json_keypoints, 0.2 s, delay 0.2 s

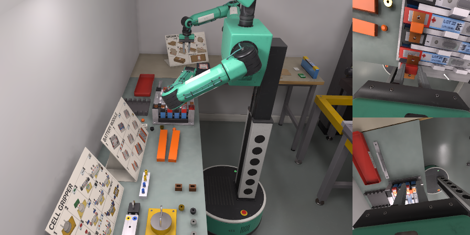R 358 -507 350, -1 0 -100, -100 0 1, 26. L 335 -94 149, 1 -1 -100, 1 -100 1, 30. Base. Camera 373 1484 1056, 2 -84 -55, -100 -3 1
{"right": {"points": [358.5, -506.4, 470.0, 380.5, -506.7, 349.8, 334.6, -506.7, 350.2]}, "left": {"points": [334.2, -93.2, 268.8, 335.4, -119.4, 149.0, 335.0, -69.3, 148.5]}, "base": [0.0, 0.0, 0.000]}

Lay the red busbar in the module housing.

{"right": {"points": [358.6, -506.5, 469.9, 380.6, -506.8, 349.7, 334.7, -506.8, 350.1]}, "left": {"points": [337.3, -89.7, 259.6, 338.4, -109.4, 139.8, 338.1, -72.1, 139.5]}}
